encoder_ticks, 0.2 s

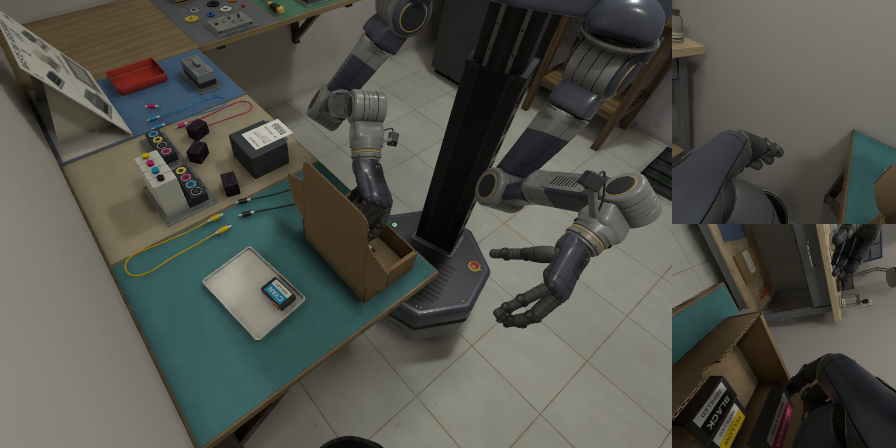R joints 37 36 -68 113 28 -73 -36, 492 -51 928, 55 -17 -82, 30 95 1, 41, tips 16 8 125, 15 84 125, 6 45 63, -10 43 56, -22 42 51. L joints -17 26 54 116 30 -97 16, 499 234 993, 33 -71 -62, -90 -43 0, 96, tips 15 12 123, 21 -106 124, 4 -106 125, -13 -107 122, -28 -104 102. Torso joints 562. Base. Camera 930 191 1562, -52 -35 -78, -57 82 1
2468,2462,1273,3339,2372,1213,1641,41,16,8,125,15,84,125,6,45,63,-10,43,56,-22,42,51,1855,2348,2668,3369,2386,947,2231,96,15,12,123,21,-106,124,4,-106,125,-13,-107,122,-28,-104,102,562,0,0,2048

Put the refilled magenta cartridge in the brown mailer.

2490,2438,1258,3300,2369,1260,1603,26,17,26,123,17,66,123,6,45,63,-11,44,55,-22,42,51,1855,2348,2668,3369,2386,947,2231,96,15,12,123,21,-106,124,4,-106,125,-13,-107,122,-28,-104,102,562,0,0,2048
